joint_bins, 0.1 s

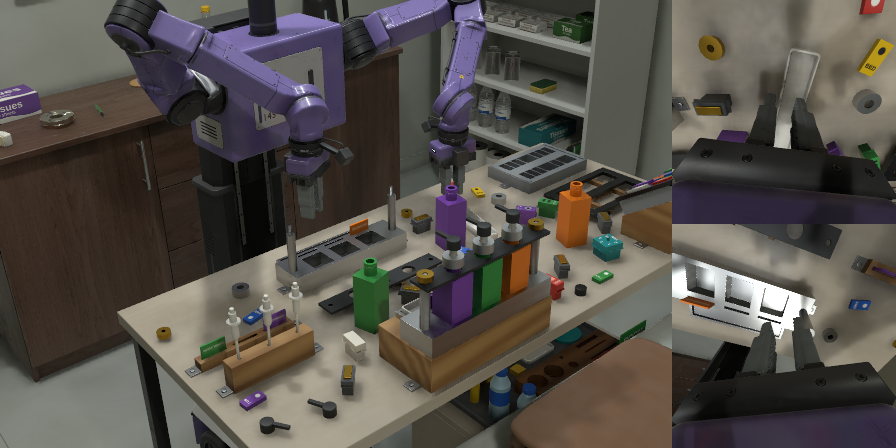R joints 151 32 32 126 -35 -64 -133, 400 -166 172, 0 1 -100, 42 -91 -1, 24. L joints 128 58 34 127 -66 -73 61, 395 249 68, -1 1 -100, 31 95 1, 22. Torso joints 734. Base. Camera 1576 -1066 926, -68 56 -47, 65 76 -5

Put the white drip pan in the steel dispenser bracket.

133 131 113 124 129 130 141 65 123 130 132 128 126 126 129 59 129 128 128 128
